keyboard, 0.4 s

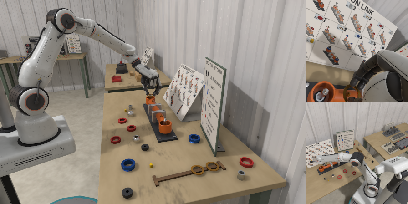R -25 412 1172, 0 100 -2, 97 0 -24, 26, tips 21 43 176, 34 89 178, 8 93 179, -14 61 81, -31 59 73. Base. Camera 549, -1 38 93, 100 3 0

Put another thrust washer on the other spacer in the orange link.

> a6 f5 w57 q5 x16
